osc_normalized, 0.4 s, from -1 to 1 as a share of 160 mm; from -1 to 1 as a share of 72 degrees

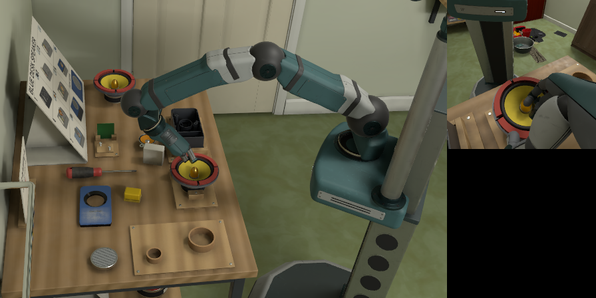R 519 181 105, 1 -58 -82, -91 33 -25, 30, tips 16 16 109, 16 79 111, 7 44 74. Base. Camera -5 1464 1278, 23 -73 -64, -92 -38 10

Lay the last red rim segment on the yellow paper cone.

[-0.086, -0.119, 0.107, -0.080, -0.310, -0.433, 0.30, -0.003, -0.006, 0.001, 0.000, 0.000, 0.000, 0.000, 0.000, 0.000, 0.000, 0.000, 0.000]
